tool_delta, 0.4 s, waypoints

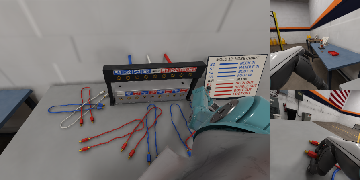R 540 630 452, 41 89 20, 56 -7 -83, 14, tips 17 27 106, 17 68 107, 6 44 74. L -588 386 -141, -30 70 65, 95 25 16, 72, tips 15 12 123, 16 -106 124, 6 -44 74. Base. Head -42 42. Camera 1450, 0 67 74, 100 0 0

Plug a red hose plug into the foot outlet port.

R500500500500500500492t500505500i501492500m500500501 Lt500500500i500500500m500500500 E500500
